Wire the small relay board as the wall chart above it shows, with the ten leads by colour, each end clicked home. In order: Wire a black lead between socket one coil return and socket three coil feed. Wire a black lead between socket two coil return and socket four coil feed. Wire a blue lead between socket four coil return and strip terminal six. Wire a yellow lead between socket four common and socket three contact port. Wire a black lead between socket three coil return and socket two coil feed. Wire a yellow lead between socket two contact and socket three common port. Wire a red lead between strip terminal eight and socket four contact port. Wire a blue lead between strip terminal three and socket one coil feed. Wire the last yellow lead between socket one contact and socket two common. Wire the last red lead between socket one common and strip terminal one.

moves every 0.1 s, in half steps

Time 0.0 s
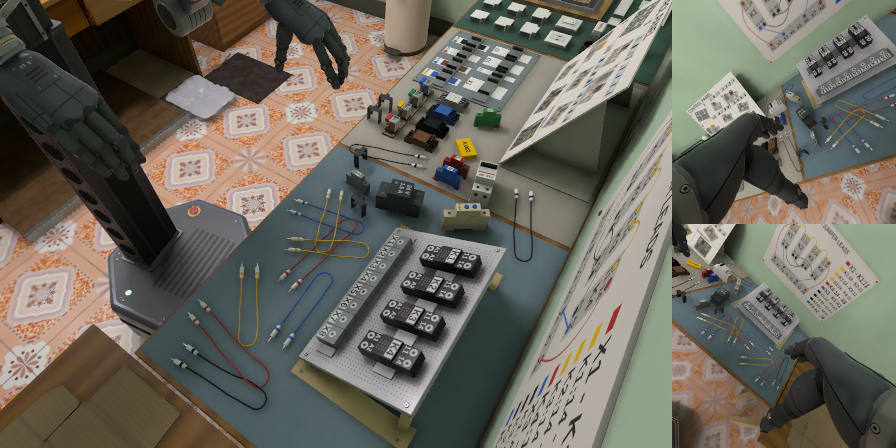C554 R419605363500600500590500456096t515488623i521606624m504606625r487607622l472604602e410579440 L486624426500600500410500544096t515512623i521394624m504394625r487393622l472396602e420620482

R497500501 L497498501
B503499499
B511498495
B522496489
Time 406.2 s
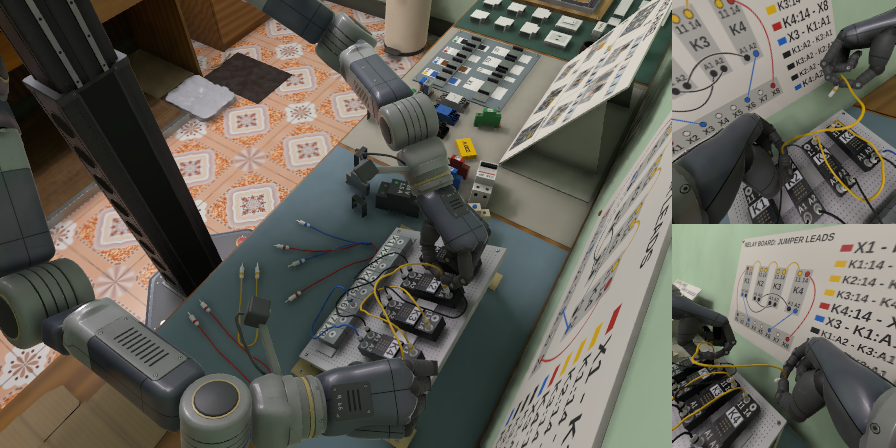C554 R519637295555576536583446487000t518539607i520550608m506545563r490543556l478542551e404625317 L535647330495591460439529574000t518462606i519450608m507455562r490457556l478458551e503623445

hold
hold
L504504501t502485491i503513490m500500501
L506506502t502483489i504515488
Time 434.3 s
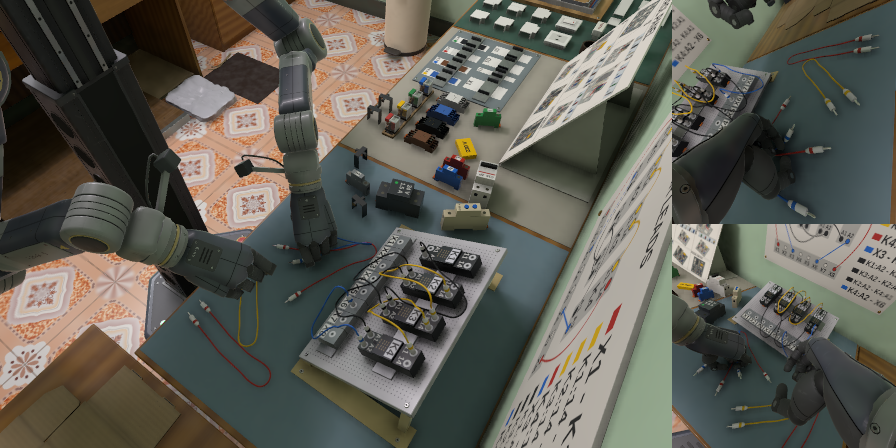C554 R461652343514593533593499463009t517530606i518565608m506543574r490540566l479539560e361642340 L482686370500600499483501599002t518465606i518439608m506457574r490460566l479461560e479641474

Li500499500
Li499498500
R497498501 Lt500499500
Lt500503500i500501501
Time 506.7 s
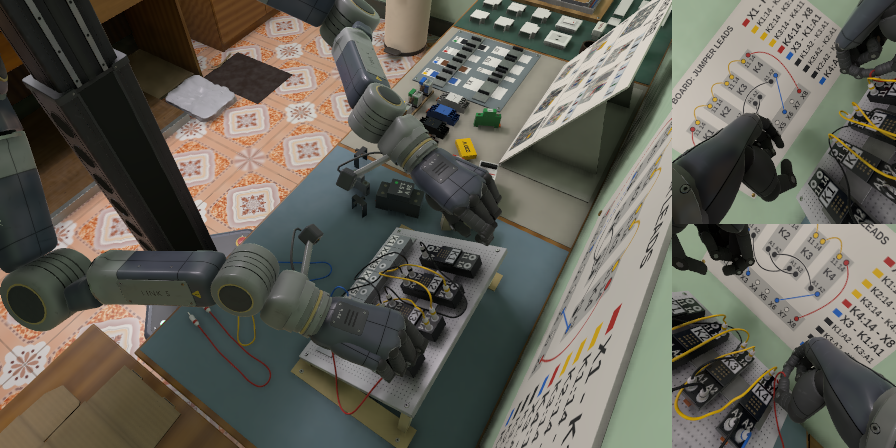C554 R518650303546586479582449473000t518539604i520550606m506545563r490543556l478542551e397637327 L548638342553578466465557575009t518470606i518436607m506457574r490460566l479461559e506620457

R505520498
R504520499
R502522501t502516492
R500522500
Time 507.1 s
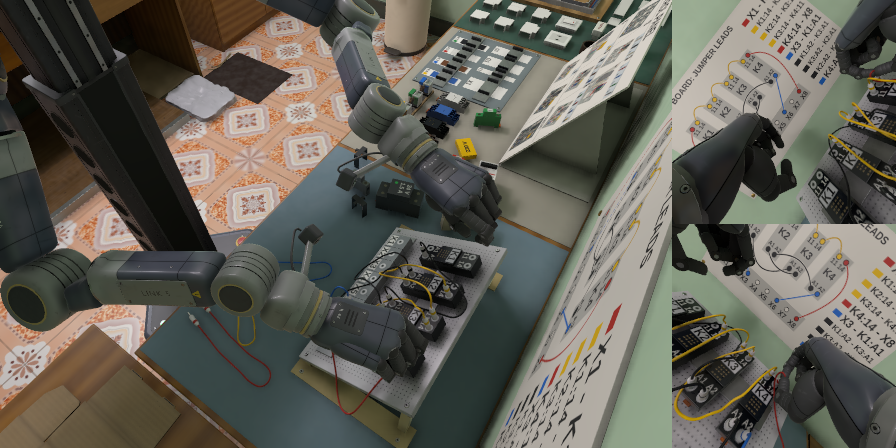C554 R518650303546586479582449473000t518539604i520550606m506545563r490543556l478542551e397637328 L548638342553578466465557575009t518470606i518436607m506457574r490460566l479461559e506620457

R500516500
R500510500
hold
R503510499
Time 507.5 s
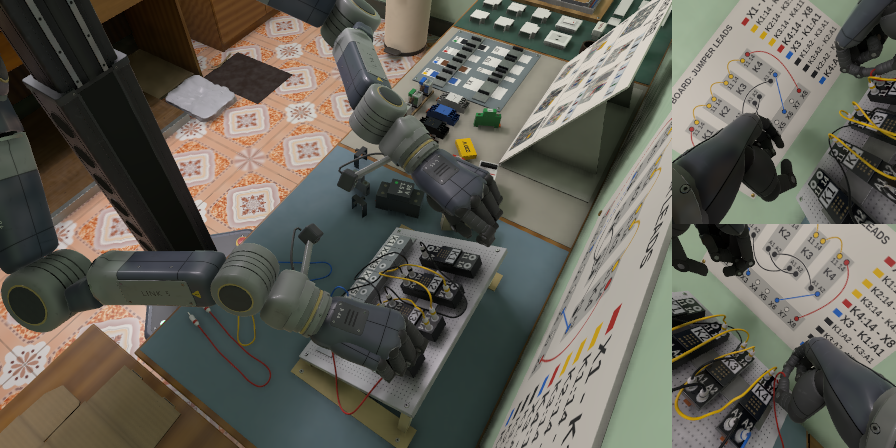C554 R518650303546586479582450472000t518539605i520550606m506545563r490543556l478542551e397637328 L548638341553578466465557575009t518470606i518436607m506457574r490460566l479461559e506620457

hold
hold
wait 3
R499502502
R497494503
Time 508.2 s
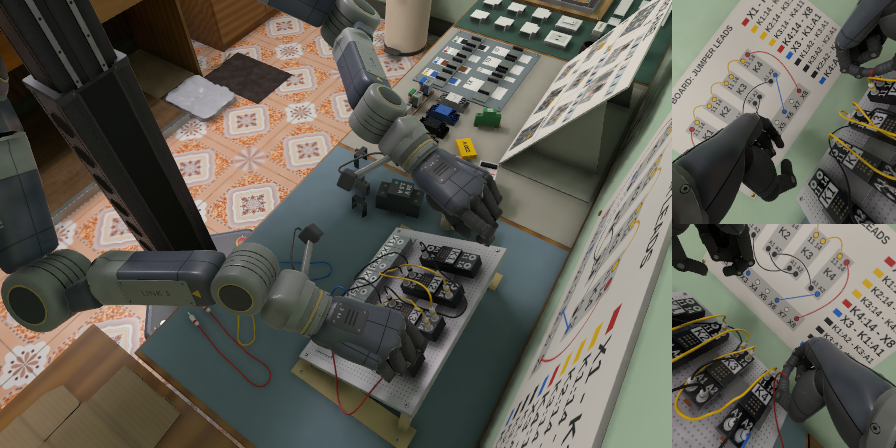C554 R518650303546586479582450472000t518540605i520550607m506545563r490543556l478542551e397637328 L548638341553578466465557575009t518470606i518436607m506457574r490460566l479461559e506620457

R497494503t501510494i502492494m500499502r500499502l500499501
Rt500499500i500504499m500500506r500499504l501499503
Rt499492501i498513500m500500507r500497507l501497506
Rt499490502i498514501m500499505r500498508l501498507
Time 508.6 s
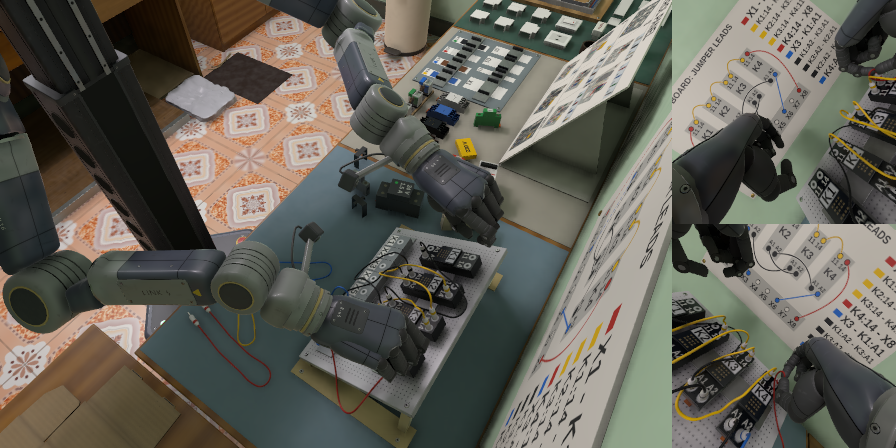C554 R518649303545587479582450472000t518538606i519554606m507545568r490541560l479540554e397637328 L548638341553578466465557575009t518470606i518436607m506457574r490460566l479461559e506620457

Rt500490501m500500503
Rt500496500i499504501m500500502r500500502
Rm500500504r500500501l500500501
R498496499r500500501l500500501e499494491
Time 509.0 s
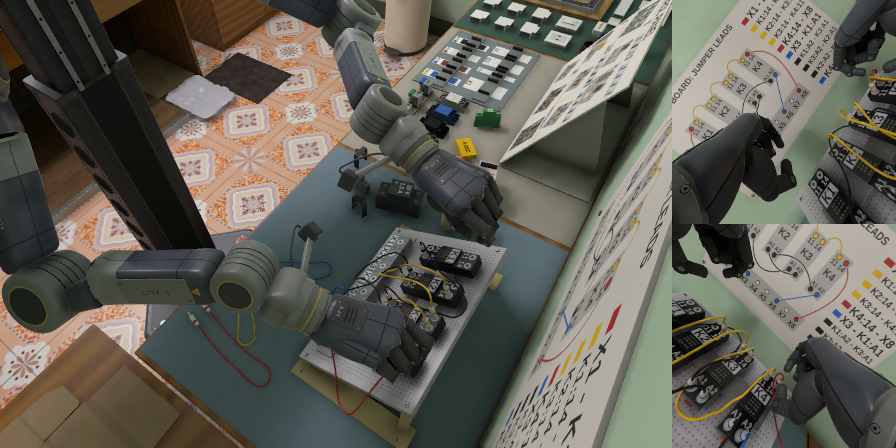C554 R518649303545587479582450472010t517529607i517564608m507544572r490540565l479539559e397637328 L548638341553578466465557575009t518470606i518436607m506457574r490460566l479461559e506620457

R488484491m500500502e494492487
R476472483m500500501e486492484
R470464483e483490483
R468456484
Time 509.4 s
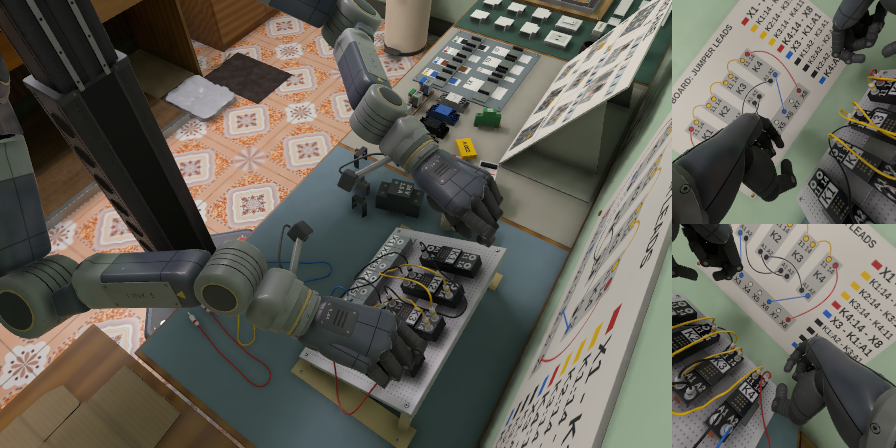C554 R514644300545587479582450472010t517530606i517564608m507544574r490540566l479539560e394636325 L548638341553578466465557575009t518470606i518436607m506457574r490460566l479461559e506620457

R458442487
R451430489
R448428490
R454434492
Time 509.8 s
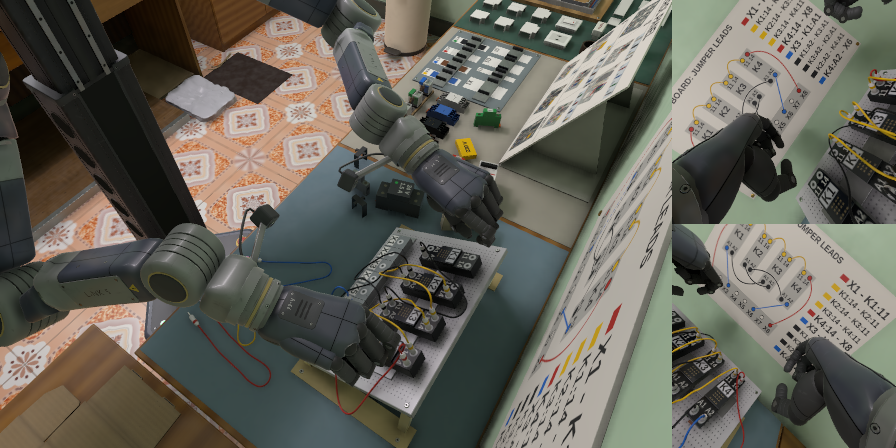C554 R504630297546586479582450472009t517530606i517564608m507544574r490540566l479539560e389633321 L548638341553578466465557575009t518470606i518436607m506457574r490460566l479461559e506620457

R463448495
R475464497
R487482500
R496494501
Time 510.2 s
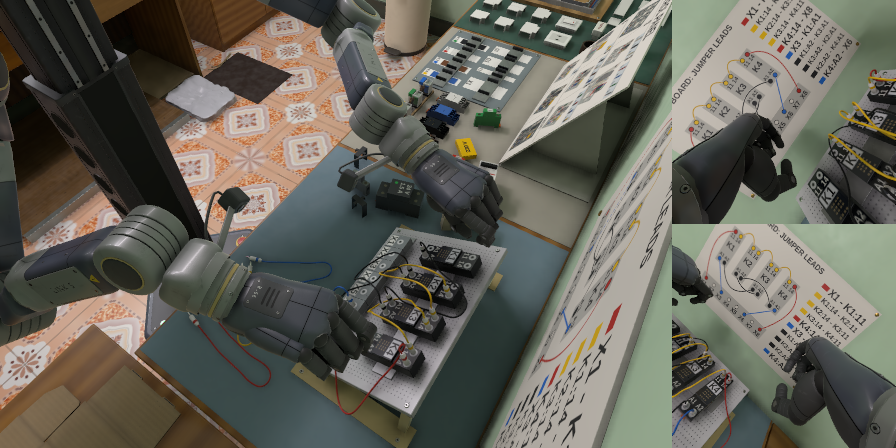C554 R499622296545587479582450472009t517530606i517564608m507544574r490540566l479539560e387631319 L548638341553578466465557575009t518470606i518436607m506457574r490460566l479461559e506620457

hold
hold
R483508513506500502500e489502500 L473494505503502503500e509486503
R465516526512498507500 L443490509508506507500t500496499i500503499m500500499e514480507
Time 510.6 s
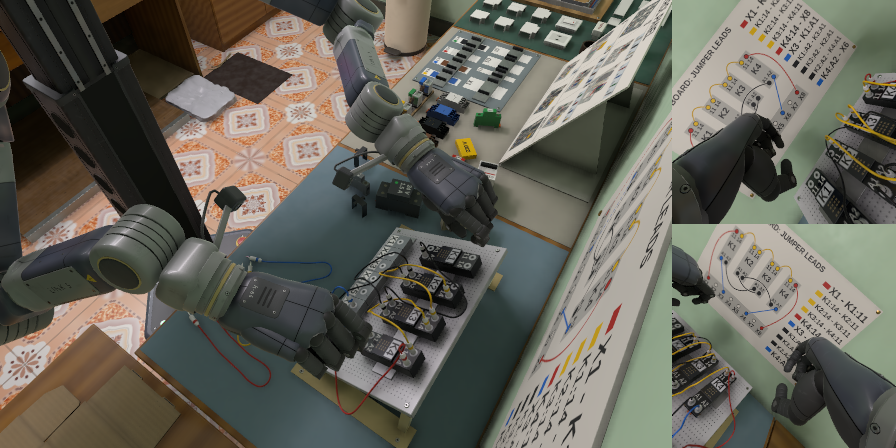C554 R496623298544588482583452471009t517530606i517564608m507544574r490540566l479539560e386632319 L544638342551579466465555576009t518470606i518436607m506457574r490460566l479461559e506619458

R443522539517498511500 L421488514512508513500t500499500i500502500m500499500e514478507
R429528549522498514500 L405488517515510516500t501495498i501504498m500500499r500500499e512480502
R423534553526496516500 L398490518515510516500t501491496i502508496m500500497r500500497l500500497e512480496
R423536553528496517500 L396494516515510516500t500501501i500500501m500500501r500500501l500500501e512482490
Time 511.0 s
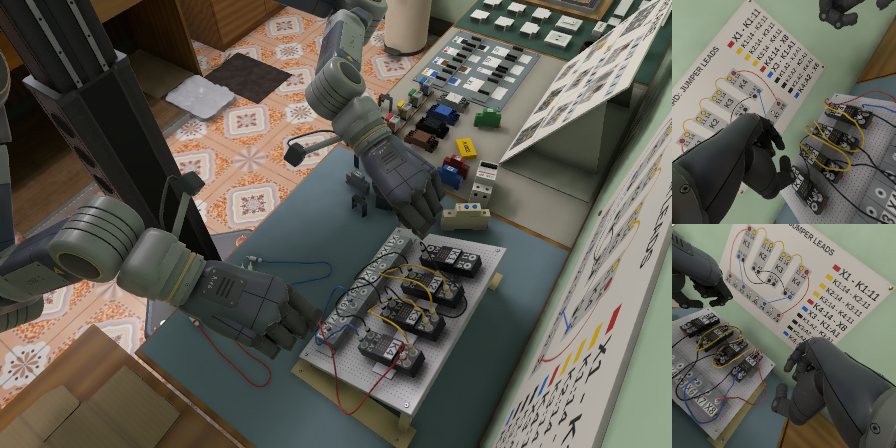C554 R481630309535594498588466466009t517530606i517564608m507544574r490540566l479539560e378636324 L523636345539587472466543584000t518463604i519442605m506457572r490460564l478461558e509615459

R425536554527496518500 L398498516515512516500i499497502r500500501e509486482
R423536553527496518500 L398500516517512517500l500500502e506488477
R423538555530496517500 L399506515517512517500e504492472
R423538555528496517500 L401516515517512519500t500501500e500498470
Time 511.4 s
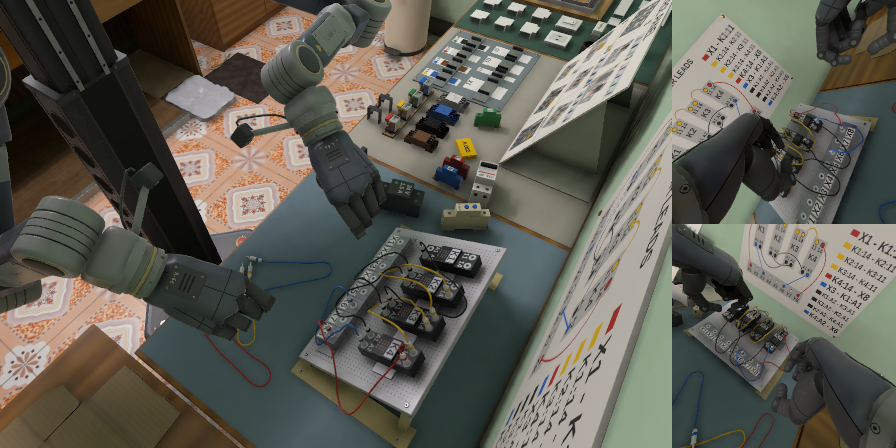C554 R464638321524595518592485463009t517530606i517564608m507544574r490540566l479539560e371642334 L501637348526594480469528591007t518469607i518437608m506456574r490460566l478461560e510613454

R429534549524496515500 L408536513517512519500e494508475
R440528542522498514500 L417556512517512519500e489516479
R457522531517498512500 L435574510517512519500e485524488
R472514520510498508500 L449586507517510519500e483528494
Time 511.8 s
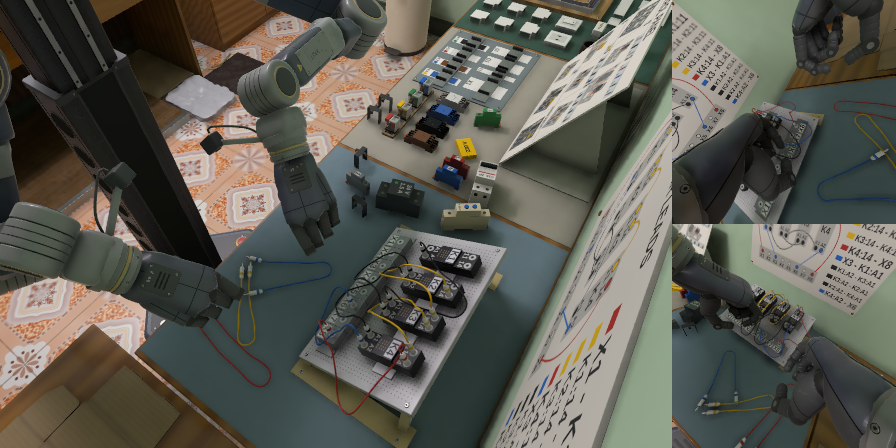C554 R453644329515594532593498463009t517530606i517564608m507544574r490540566l479539560e367647346 L484651351511599491475512596007t518469607i518437608m506456574r490460566l478461560e508616450

R486506510505498504500 L457586506515510516500e482526496
L464578506512510513500e484522496
R499500502 L473560505509508510500e488516498
L482540504506504506500e492510497
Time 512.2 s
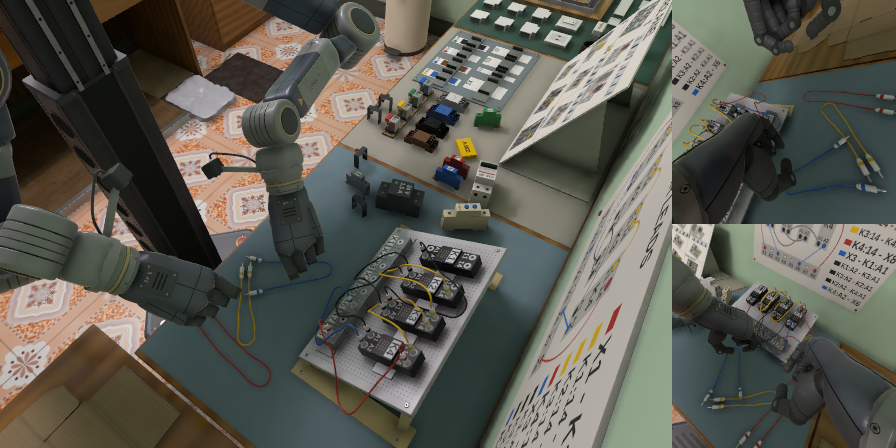C554 R452644330514593533593499464009t517530606i517564608m507544574r490540566l479539560e367647348 L477666352501600499480501598007t518469607i518437608m506456574r490460566l478461560e505621450

L490518503503502503500
hold
hold
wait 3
L501498503
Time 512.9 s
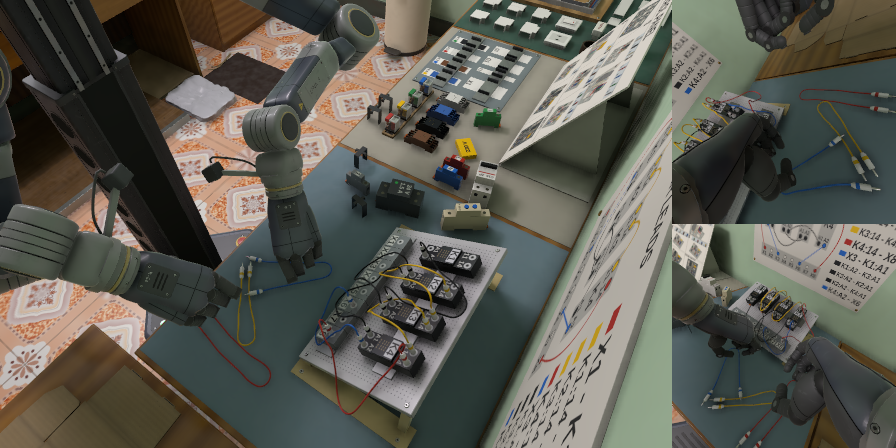C554 R452644330514593533593499464009t517530606i517564608m507544574r490540566l479539560e367647348 L476668352500600500480500598007t518469607i518437608m506456574r490460566l478461560e504622449

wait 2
L499500502
hold
L499502502
L499520502
